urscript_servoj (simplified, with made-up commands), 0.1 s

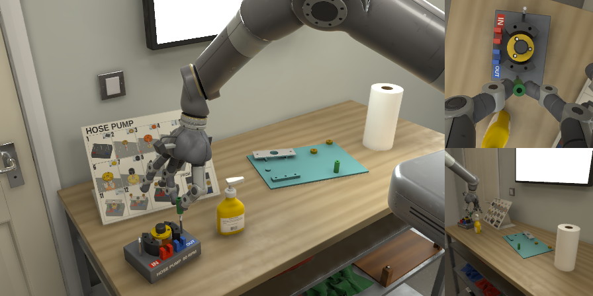R joints -71 55 -45 95 49 65 -41, 486 451 973, -8 26 -96, 94 34 1, 10, tips 0 -18 175, 30 94 176, 0 15 177, -30 102 174. Torso joints 877. Base. Camera -307 716 1535, 80 -38 -46, -44 -90 -1
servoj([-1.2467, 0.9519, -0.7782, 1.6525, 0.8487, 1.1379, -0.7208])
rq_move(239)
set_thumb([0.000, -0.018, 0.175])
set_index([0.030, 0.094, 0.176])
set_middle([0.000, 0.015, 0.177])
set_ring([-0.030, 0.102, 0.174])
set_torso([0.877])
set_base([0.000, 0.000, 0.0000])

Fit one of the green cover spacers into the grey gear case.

servoj([-1.2511, 0.9482, -0.7777, 1.6641, 0.8630, 1.1206, -0.7273])
rq_move(255)
set_thumb([0.000, -0.008, 0.171])
set_middle([0.000, 0.000, 0.171])
set_ring([-0.030, 0.108, 0.170])
set_base([0.000, 0.000, 0.0004])
